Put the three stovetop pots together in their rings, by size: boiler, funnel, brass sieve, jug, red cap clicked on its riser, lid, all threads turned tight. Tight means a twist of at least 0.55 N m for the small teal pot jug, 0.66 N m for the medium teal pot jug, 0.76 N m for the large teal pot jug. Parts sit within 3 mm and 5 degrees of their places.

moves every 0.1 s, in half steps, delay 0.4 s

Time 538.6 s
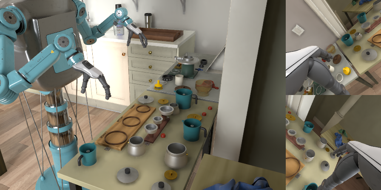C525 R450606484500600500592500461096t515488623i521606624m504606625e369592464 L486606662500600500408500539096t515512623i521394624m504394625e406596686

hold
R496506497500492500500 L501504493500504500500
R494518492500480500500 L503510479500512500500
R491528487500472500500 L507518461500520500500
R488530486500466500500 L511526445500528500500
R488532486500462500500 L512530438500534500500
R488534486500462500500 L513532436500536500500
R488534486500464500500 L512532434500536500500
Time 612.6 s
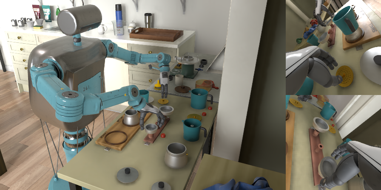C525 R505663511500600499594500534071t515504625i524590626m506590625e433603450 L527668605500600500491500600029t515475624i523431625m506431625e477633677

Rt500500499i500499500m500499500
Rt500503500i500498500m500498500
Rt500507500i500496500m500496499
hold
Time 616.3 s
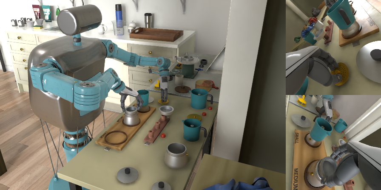C525 R481657544500600501594500534059t516509625i524583626m506583625e446599463 L526675605500600500491500600021t516471624i523435625m506435625e475635677

Lt500497500i500504500m500504500
Lt500497500i500505500m500504500
Lt500496500i500505500m500504500
Lt500496500i500505500m500505500
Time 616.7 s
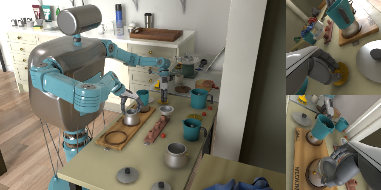C525 R481661544500600500594500534059t516508625i524583626m506583625e447601463 L526676605500600501491499600013t515467624i523439625m506439625e475635676

Lt500501500m501500500
Rt500505500i500498500m500498500 L501498502t500497499i500501499m500501499
Rt500502500i500499500m500499500 L501484502t501492497i499502498m500502498
Rt500499500i500501500m500501500 L500462500t501491497m499503498
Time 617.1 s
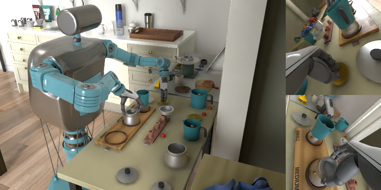C525 R481661544500600500594500534059t515508625i524583626m506583625e447601463 L526676605500600501491500600006t515465624i524444626m506443625e475635676

Rt500499500 L501432497500504500500t501493498
R499498498t500498500i500502500m500502500 L499410498498506501500i499503500
R500484500t500498500i500503500m500503500 L495396494500506500500i500504499m500504499
R499468498t500497500i500503500m500503500 L488394484500506500500
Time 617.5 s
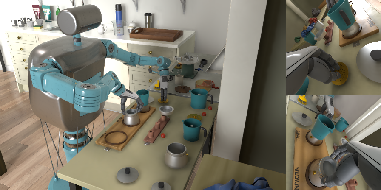C525 R481661544500600500594500534060t515508625i524583626m506583626e447601463 L527673605500600501491499600004t515464624i524445625m507444625e475635677

R500456487511504504500t500492500i500509500m500509500 L475404465500508500500
R502452472523506507500t500488500i500513500m500514500 L460420448500510500500t500493498i499503499
R502460466528506509500i500512500 L446444428500510500500
R500470467526506508500 L437468417499508503500
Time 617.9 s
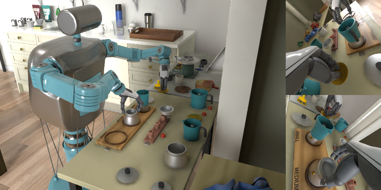C525 R481659544500600501594500534065t515506625i524586626m506586625e446600463 L526654604501600501495500600003t515463624i524445625m506444625e480628677

R500478467528508509500e441502455 L435486413499506503500
R501482464531510510500 L434496412498506501500
R502484462534510511500 L431500411498508501500
R501484460535508508500 L431500411500508500500
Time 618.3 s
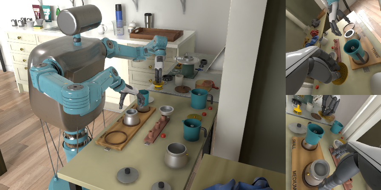C525 R481650539495599516595500530090t515494625i524599626m506599626e438598455 L517639592501600501502499600003t515463624i524445625m506444625e489625671

R502482457535508508500 L433500410500506500500
R500484453535510508500 L433502410498506501500
R500484453535510508500 L432510412498508501500e516524397
R499484452534510506500 L434522416498508501500
